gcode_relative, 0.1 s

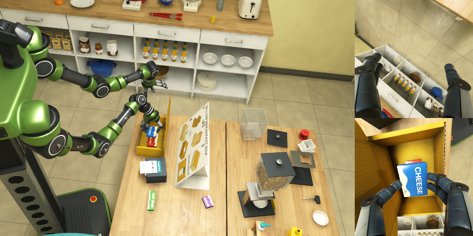R 572 115 924, 1 -7 -100, -89 45 -4, 50, tips 0 -33 145, 12 34 146, -12 34 146. L 688 443 902, 45 16 -88, -89 4 -45, 126, tips 0 75 145, 12 -74 147, -12 -74 147. Base. Camera 262 -1015 2395, 25 61 -76, 95 -31 6

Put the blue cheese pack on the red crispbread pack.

T1 G91 G1 X2.0 Y2.3 Z-0.2 A0.2 B0.0 C0.2 S34.9
